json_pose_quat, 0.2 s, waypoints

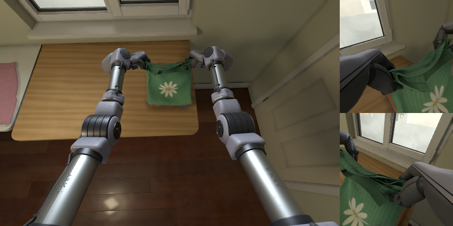R 743 -109 231, 2 46 -89, 95 27 16, 4, tips 15 34 125, 21 53 126, 5 53 126, -11 47 121, -28 48 110. L 744 87 233, 1 -49 -87, -95 28 -17, 4, tips 14 -33 126, 21 -52 126, 5 -52 127, -11 -48 123, -28 -49 109. Base. Camera 216 -2 893, 36 -1 -93, -4 -100 0
{"right": {"position": [0.743, -0.109, 0.231], "rotation": [0.132, -0.571, -0.786, -0.199], "gripper": 0.004, "thumb": [0.015, 0.034, 0.125], "index": [0.021, 0.053, 0.126], "middle": [0.005, 0.053, 0.126], "ring": [-0.011, 0.047, 0.121], "little": [-0.028, 0.048, 0.110]}, "left": {"position": [0.744, 0.087, 0.233], "rotation": [0.143, 0.564, -0.786, 0.210], "gripper": 0.004, "thumb": [0.014, -0.033, 0.126], "index": [0.021, -0.052, 0.126], "middle": [0.005, -0.052, 0.127], "ring": [-0.011, -0.048, 0.123], "little": [-0.028, -0.049, 0.109]}, "base": [0.000, 0.000, 0.000]}

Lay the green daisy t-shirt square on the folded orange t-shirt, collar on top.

{"right": {"position": [0.741, -0.110, 0.230], "rotation": [0.141, -0.550, -0.791, -0.228], "gripper": 0.000, "thumb": [0.020, 0.072, 0.106], "index": [0.019, 0.031, 0.115], "middle": [0.005, 0.041, 0.120], "ring": [-0.010, 0.043, 0.119], "little": [-0.029, 0.049, 0.110]}, "left": {"position": [0.742, 0.088, 0.231], "rotation": [0.152, 0.544, -0.791, 0.236], "gripper": 0.000, "thumb": [0.020, -0.074, 0.106], "index": [0.019, -0.030, 0.115], "middle": [0.005, -0.038, 0.119], "ring": [-0.011, -0.047, 0.122]}}
